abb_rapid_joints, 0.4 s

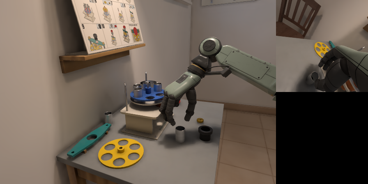R joints 39 -2 114 33 -92 -56, 460 -157 89, 1 0 -100, 92 40 1, 41, tips 19 26 148, 31 86 150, 8 87 150, -14 49 80. Torso joints 657. Camera 500 439 397, 17 -93 -32, -99 -15 -6
MoveAbsJ [39.4,-2.0,114.2,32.9,-92.4,-55.5], vmax, fine, tool0;
g_MoveTo 41.4;
Set_thumb [19.1,26.0,148.3];
Set_index [30.8,86.3,149.8];
Set_middle [8.4,86.6,149.8];
Set_ring [-13.5,48.6,79.9];
Set_torso [657.0];

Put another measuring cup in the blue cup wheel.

MoveAbsJ [39.5,-2.6,112.4,32.9,-91.5,-58.2], vmax, fine, tool0;
g_MoveTo 41.1;
Set_thumb [19.2,25.8,148.3];
Set_index [30.8,86.3,149.7];
Set_middle [8.3,86.7,149.8];
Set_ring [-13.5,48.6,80.0];
